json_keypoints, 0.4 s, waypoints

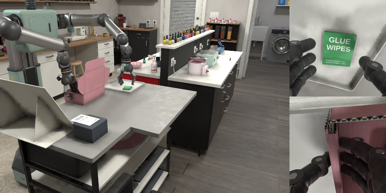R 489 -153 45, 17 0 -99, 0 100 0, 4, tips 0 -13 145, 23 9 147, 0 9 146, -23 9 146. L 656 240 51, 1 0 -100, 96 28 1, 64, tips 0 41 145, 23 -40 147, 0 -40 147, -23 -40 147. Base. Camera 1508 -1204 588, -41 84 -36, 90 44 1
{"right": {"points": [469.6, -153.1, 163.9, 489.5, -164.6, 45.5, 489.3, -140.9, 45.5], "thumb": [0.0, -12.9, 144.8], "index": [23.0, 8.7, 146.8], "middle": [0.0, 8.6, 145.8], "ring": [-23.0, 8.9, 146.1]}, "left": {"points": [654.9, 240.4, 171.0, 696.5, 251.9, 51.4, 616.0, 228.3, 50.6], "thumb": [0.0, 41.1, 145.4], "index": [23.0, -40.0, 146.9], "middle": [0.0, -40.4, 146.9], "ring": [-23.0, -40.2, 147.2]}, "base": [0.0, 0.0, 0.000]}

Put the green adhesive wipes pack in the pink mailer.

{"right": {"points": [469.6, -153.0, 164.0, 489.5, -162.7, 45.6, 489.4, -142.7, 45.6], "thumb": [0.0, 6.7, 135.4], "index": [23.0, -0.3, 143.3], "middle": [0.0, -5.5, 139.5], "ring": [-23.0, 0.5, 142.9]}, "left": {"points": [656.6, 240.0, 167.5, 700.7, 251.2, 47.9, 615.0, 228.1, 47.1], "thumb": [0.0, 43.5, 145.3], "index": [23.0, -41.6, 146.8], "middle": [0.0, -42.0, 146.9], "ring": [-23.0, -41.8, 147.1]}, "base": [0.1, 0.1, 0.000]}
